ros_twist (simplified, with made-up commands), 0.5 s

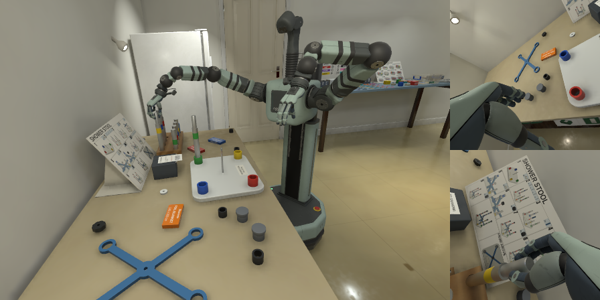R 648 -466 237, -1 0 -100, 99 -11 -1, 14, tips 13 25 104, 20 51 105, 6 52 105, -9 34 52. L 473 234 294, 0 0 -100, -100 0 0, 81, tips 13 10 103, 18 -89 104, 3 -89 105, -11 -90 102. Base. Camera 1181 650 521, -62 -67 -40, -72 70 -5

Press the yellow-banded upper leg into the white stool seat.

right_twist: {linear: {x: -0.002, y: 0.007, z: 0.130}, angular: {x: 0.00, y: 0.00, z: 0.02}}
right_gripper: {position: 0.001}
right_thumb: {thumb_x: 0.000, thumb_y: 0.000, thumb_z: 0.000}
right_index: {index_x: 0.000, index_y: 0.000, index_z: 0.000}
right_middle: {middle_x: 0.000, middle_y: 0.000, middle_z: 0.000}
right_ring: {ring_x: 0.000, ring_y: 0.002, ring_z: -0.004}
left_twist: {linear: {x: 0.000, y: 0.000, z: 0.000}, angular: {x: 0.00, y: 0.00, z: 0.00}}
left_gripper: {position: 0.081}
left_thumb: {thumb_x: 0.000, thumb_y: 0.000, thumb_z: 0.000}
left_index: {index_x: 0.000, index_y: 0.000, index_z: 0.000}
left_middle: {middle_x: 0.000, middle_y: 0.000, middle_z: 0.000}
left_ring: {ring_x: 0.000, ring_y: 0.000, ring_z: 0.000}
cmd_vel: {linear: {x: 0.000, y: 0.000}, angular: {z: 0.000}}
